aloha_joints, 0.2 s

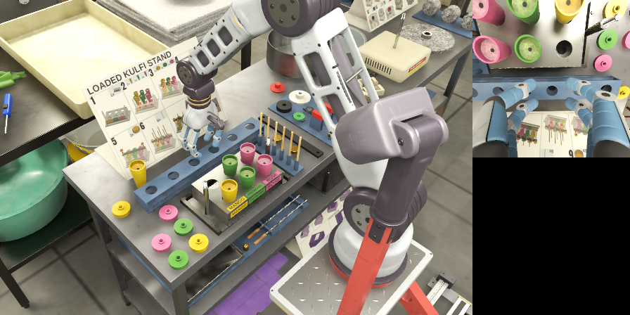R joints -4 30 109 0 41 -86, 749 39 147, -1 0 -100, 0 100 0, 46, tips 18 -31 146, 18 31 147, -18 31 147, -18 -31 147. Torso joints 503. Camera 36 609 992, 51 -50 -70, -70 -72 0
[-0.074, 0.529, 1.910, 0.000, 0.710, -1.500, 0.36, 0.018, -0.031, 0.146, 0.018, 0.031, 0.147, -0.018, 0.031, 0.147, -0.018, -0.031, 0.147, 0.503]

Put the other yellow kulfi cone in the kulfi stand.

[-0.154, 0.591, 1.788, 0.007, 0.767, -1.426, 0.36, 0.018, -0.031, 0.146, 0.018, 0.031, 0.147, -0.018, 0.030, 0.147, -0.018, -0.031, 0.147, 0.503]
